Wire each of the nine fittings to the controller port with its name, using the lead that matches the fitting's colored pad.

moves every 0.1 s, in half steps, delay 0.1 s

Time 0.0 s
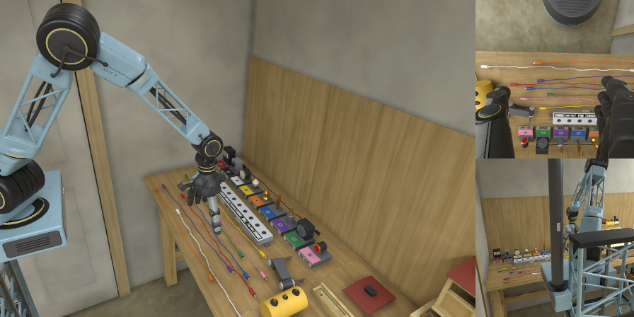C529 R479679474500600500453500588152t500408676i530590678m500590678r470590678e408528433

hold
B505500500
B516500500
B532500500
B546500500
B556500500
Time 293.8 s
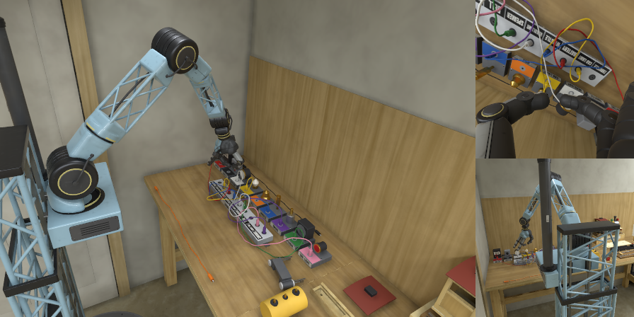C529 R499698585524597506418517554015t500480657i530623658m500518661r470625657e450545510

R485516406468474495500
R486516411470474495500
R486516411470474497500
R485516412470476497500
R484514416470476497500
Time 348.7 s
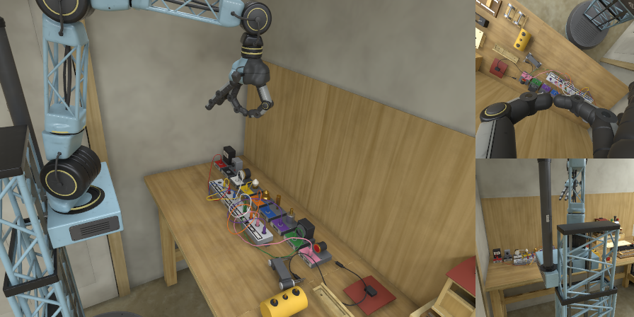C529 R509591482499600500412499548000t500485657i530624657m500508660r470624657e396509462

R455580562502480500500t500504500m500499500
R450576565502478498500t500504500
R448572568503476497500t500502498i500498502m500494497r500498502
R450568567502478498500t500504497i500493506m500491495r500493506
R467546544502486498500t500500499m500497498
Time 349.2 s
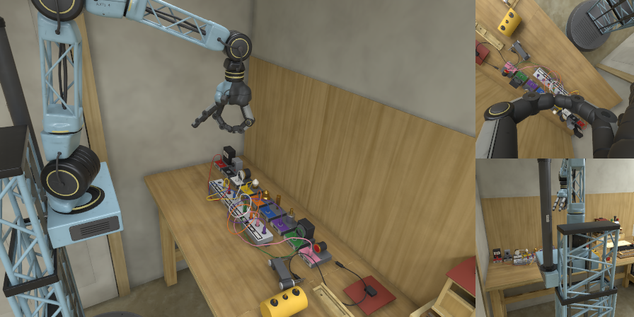C529 R496611499500600501405500530000t500488657i530623659m500507660r470623659e391508463

R488520518502494500500i500492506r500492506
Ri500492506r500492506
Ri500492506r500492505
R500500500500500500500r500494504
R491514512500496500500i500497502r500497502
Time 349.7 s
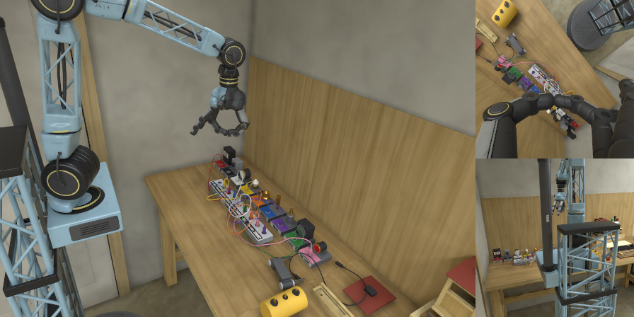C529 R495613501500600501404499528000t500487657i530611668m500507660r470610668e391508464

R471540536500486500500
R456564560502478500500
R447574570502474500500
R448574568503474503500
R448572566503472503500
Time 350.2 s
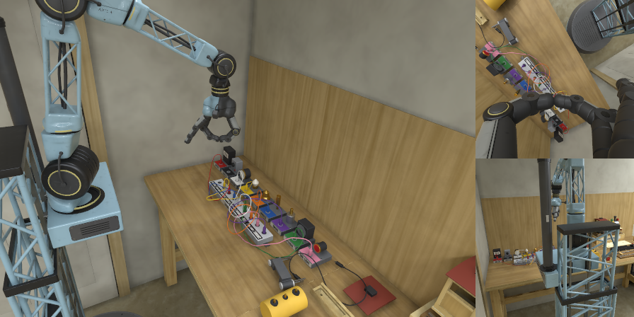C529 R485628515499600502401499510000t500487657i530610668m500507660r470610668e393508466

R450572567503472505500
R448572568501472504500
R449574568501474506500
R449574568503474507500e553514518
R449572568503472507500
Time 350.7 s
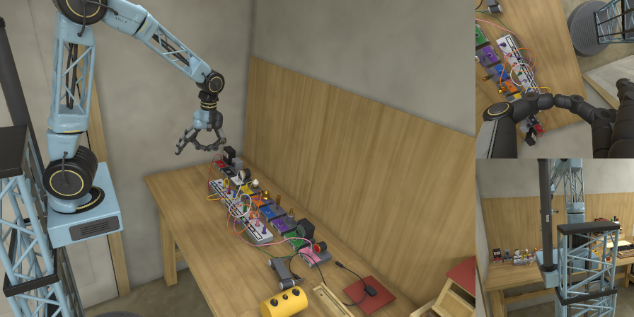C529 R472647532494600502401494486000t500487657i530610668m500507660r470610668e403510471

R448572566501472506500t500500499
R448572568500472508500
R449574568500474508500
R451574569498474508500
R449572568499474506500t500501500
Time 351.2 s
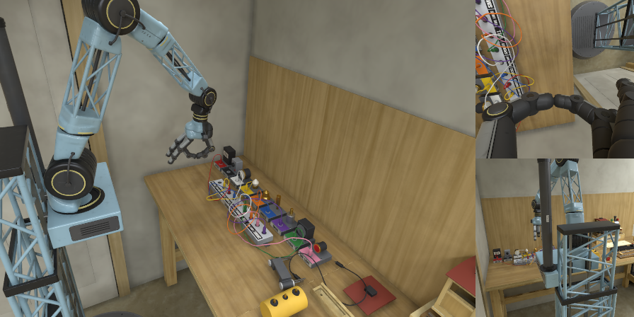C529 R459665549487599499408487463000t500487657i530610668m500507659r470610668e420517480

R447572570499474506500
R448574568499474506500
R448574566499474506500
R449574568499474504500
R447572570499476504500
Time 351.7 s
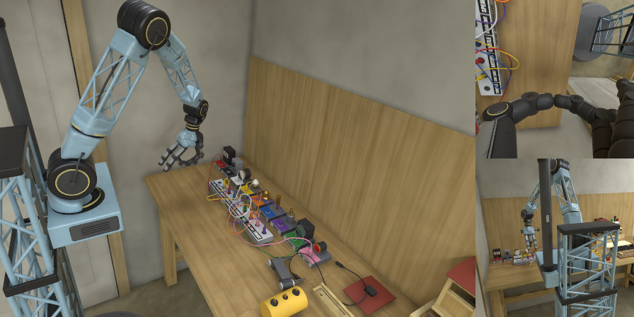C529 R445684566483598493420482443000t500487657i530610668m500507659r470610668e435529498

R447572570499476504500
R449574568499476504500
R449574568500478502500e515560588
R449574568502478500500t500502500e505560587
R448572568502478500500e501560586
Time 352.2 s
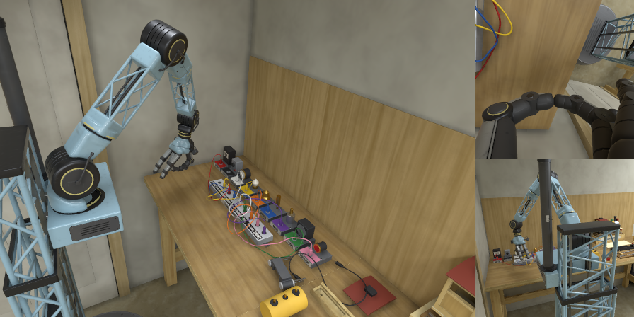C529 R432703584482598487433479428000t500487657i530610668m500507659r470610668e441545520

R448572568502478500500
R449572568500480500500
R449574568502482500500
R452574567502482498500
R455572562502486498500t500501499
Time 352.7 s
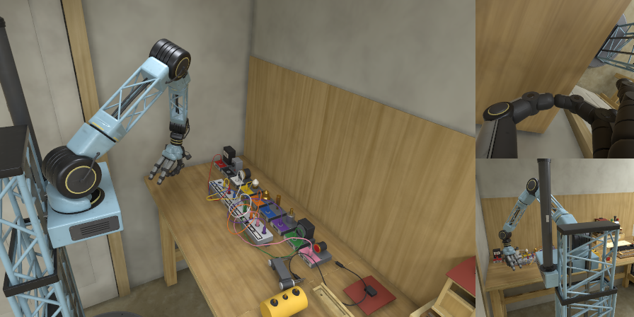C529 R419722601484597484448478418000t500487658i530610668m500507660r470610668e440563542

R460566557502492498500
R468560550
R477552540
R481544529
R490536518e488530524
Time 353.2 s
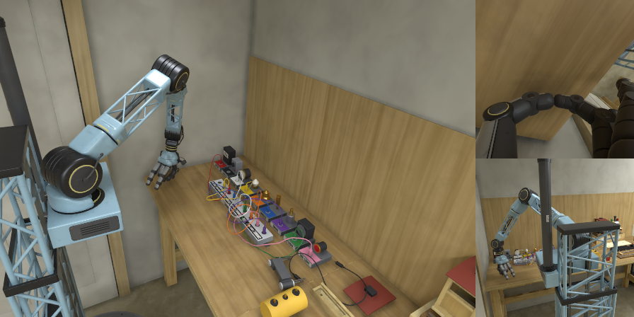C529 R412737613485598484451479416000t500487657i530610668m500507660r470610668e437578555

R495526511e490520516
R499514504
hold
hold
Ri500501499r500501500
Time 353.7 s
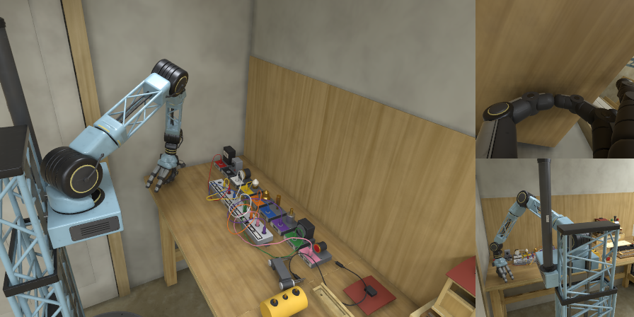C529 R411741614485598485450479416000t500487657i530610668m500507660r470610668e435580557

Rt500499500i500504497m500501500r500504498
Rt500495500i500510493m500507500r500509493
Rt500492500i500512491m500511500r500511491
Ri500511491r500510492
Rr500507494
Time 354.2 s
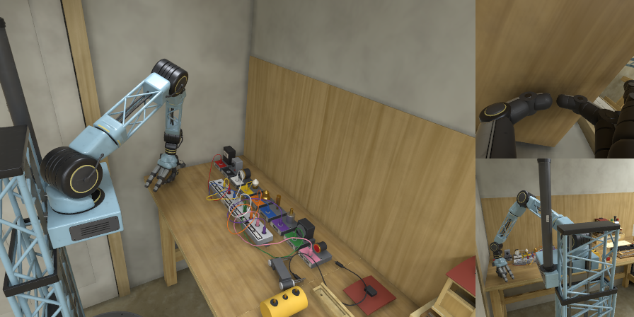C529 R411741614485598485450479416012t500481657i530621660m500516660r470621660e435580557

hold
hold
Rt500500501
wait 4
R500494500
R500490500
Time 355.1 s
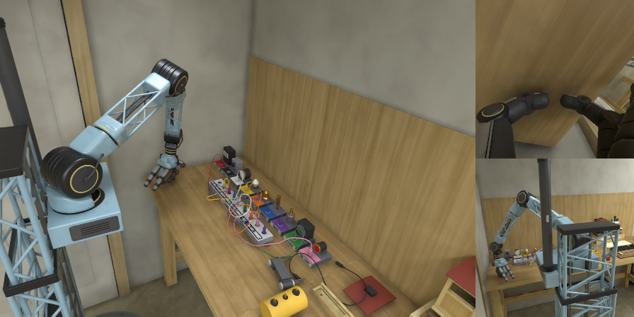C529 R411741614485598485450479416016t500480658i530625657m500519660r470624657e435580557

R500482500
R498476498
R500466498
R500462498
R502472500
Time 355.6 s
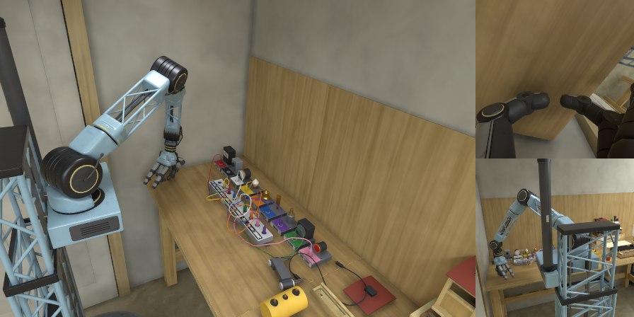C529 R411735614485598485450480416016t500480658i530625657m500519660r470624657e435575554

R500488498
hold
hold
R505468495t500498500m500502500
R513438487
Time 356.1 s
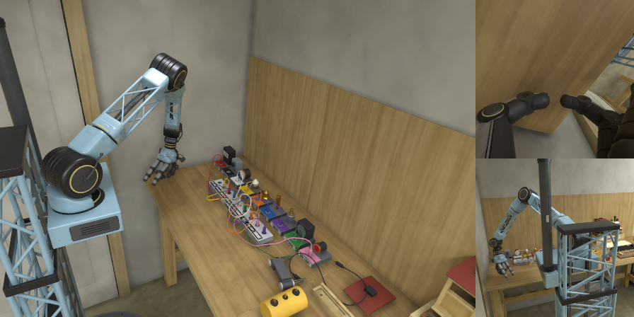C529 R411732614485598485450479416016t500480658i530625657m500519660r470625657e435573552

R531418470m500501500
R548420450
R563426440e522434429
R568432434e521438427
R569438430498502500500
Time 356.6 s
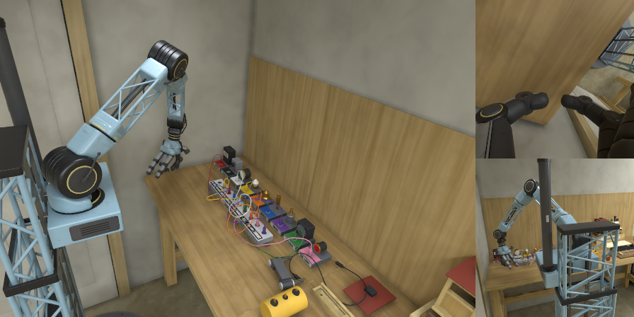C529 R422713604485598486450480416019t500478658i530625657m500520660r470625657e439556536

R574442429498506498500
R576444429499516496500
R578448430497526493500
R580454430497532493500
R582462430497536493500
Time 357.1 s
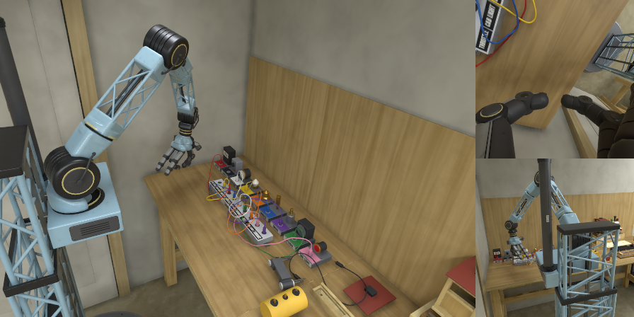C529 R440698586487598487439482423019t500478658i530625657m500520660r470625657e441542517

R583470435499540496500
R582476439499540496500e498474454
R583482443499540496500
R580486446499540496500
R578492448499540496500
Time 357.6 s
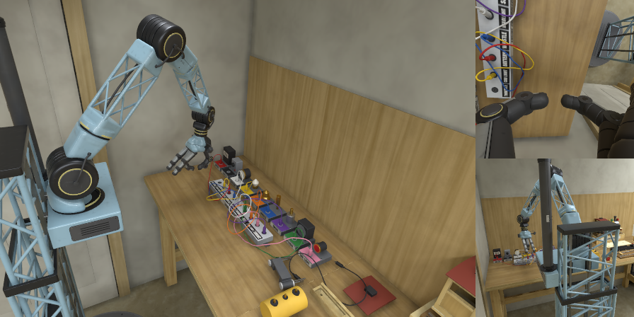C529 R461692570487599491416485449019t500478658i530625657m500520660r470625657e442536504

R577496450499540496500
R576498454500538498500
R576498456500540498500
R576500454500540498500
R574502453501540496500
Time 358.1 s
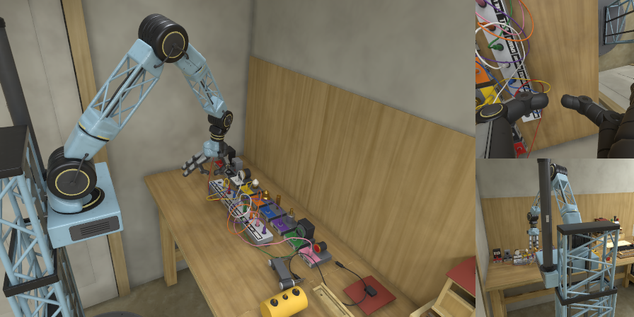C529 R481691558487599496403487482019t500478658i530625657m500520660r470625657e446536497

R574500455501540496500
R576500454501540496500
R574500455503540497500
R574500455503540497500e512504482
R574498455503538495500
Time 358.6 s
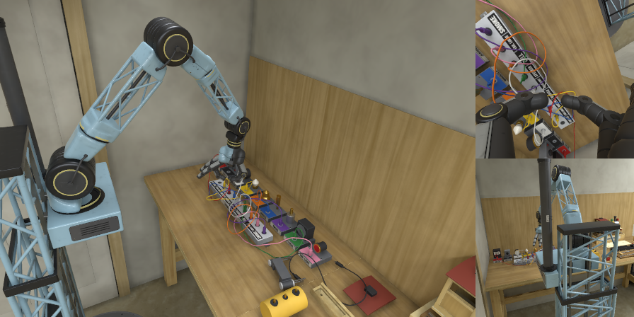C529 R500691547489599501402489517019t500478658i530625657m500520660r470625657e451537491

R576500454501538494500
R576500454503540497500
R576500454503540497500
R577500452503540495500
R577500452503540495500
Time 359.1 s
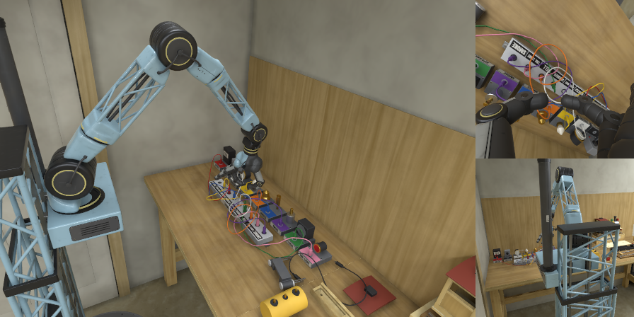C529 R519691535493600507413491549019t500478658i530625657m500520660r470625657e456540486

R581500451503540495500
R581500451503538495500
R583500451504538493500
R583500451506540493500e521516490
R586500448506540493500
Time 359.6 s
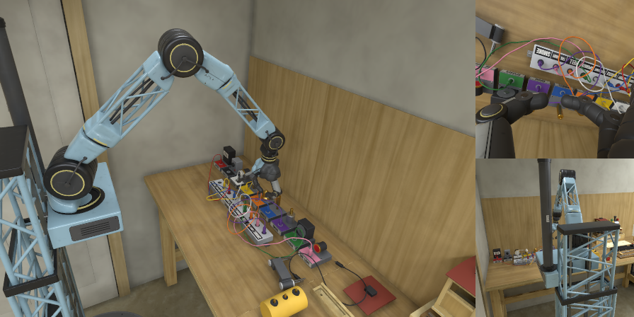C529 R540691523501599511435493576019t500478658i530625657m500520660r470625657e461544482

R588500446506540493500
R589500444506538493500
R591498445506538491500
R593500441504538491500
R598500440505538489500
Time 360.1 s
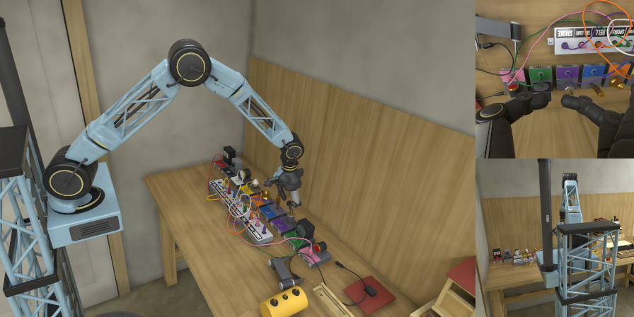C529 R563691509511598514465491593019t500478658i530625657m500520660r470625657e469550478

R598502440507536489500
R598502440507534489500
R596508440507532489500
R597514442507532489500e537550490
R595524442507528489500
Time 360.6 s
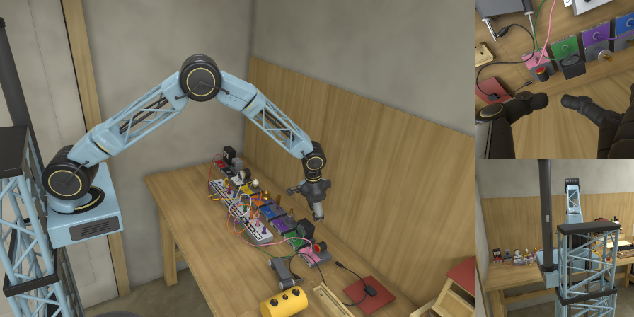C529 R588692494522596514494487599019t500478658i530625657m500520660r470625657e478561474

R595532444505526489500
R589546444504524491500
R583558449504520491500
R574572455502514492500
R562582463
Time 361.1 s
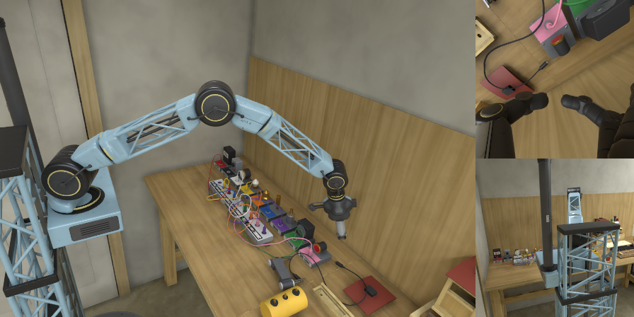C529 R611703480531594512514483598019t500478658i530625657m500520660r470625657e490582470

R542588477
R524586487500500498500
R510576494
R502560498
R500536502
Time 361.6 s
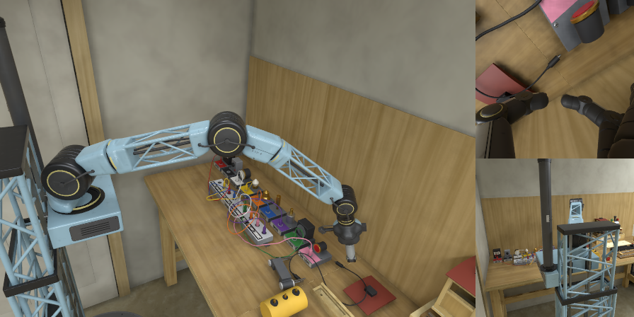C529 R619723475533594511516483597019t500478658i530625657m500520660r470625657e497600467

hold
hold
hold
hold
R497524495
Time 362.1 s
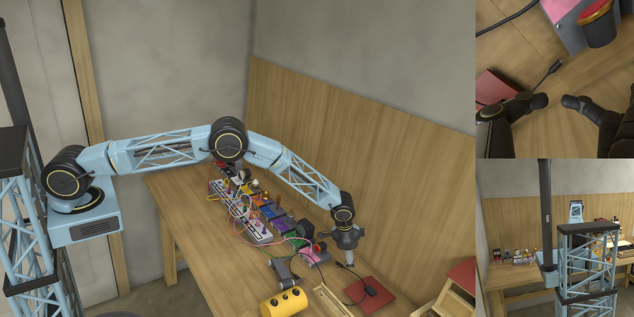C529 R619726476533594511515483597019t500478658i530625657m500520660r470625657e497601467

R495548493
R494560490
R497550495e506532499
R497538497e507528506
R498530500e504522501
